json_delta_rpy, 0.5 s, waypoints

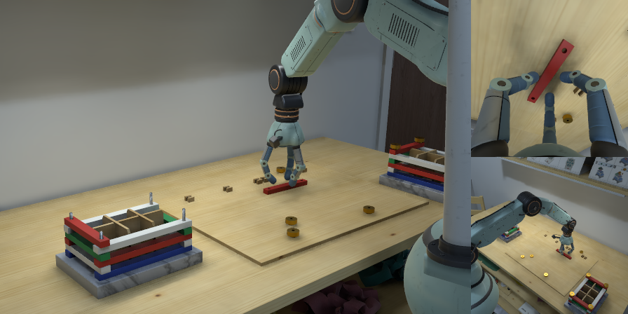R 595 -175 35, -1 0 -100, 100 -7 -1, 40, tips 0 -28 147, 24 14 147, -24 14 146. Base. Camera -402 884 514, 71 -64 -28, -66 -75 1

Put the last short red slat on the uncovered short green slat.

{"arm": {"position": {"x": -0.2, "y": -0.3, "z": -14.3}, "rotation": {"roll": -0.5, "pitch": 0.0, "yaw": -0.5}, "thumb": {"thumb_x": 0.0, "thumb_y": -0.4, "thumb_z": 0.1}, "index": {"index_x": -0.1, "index_y": 0.5, "index_z": 0.1}, "middle": {"middle_x": -0.6, "middle_y": 0.3, "middle_z": 0.1}}, "base": {"forward": 0.0, "left": 0.1, "turn_left": 0.0}}
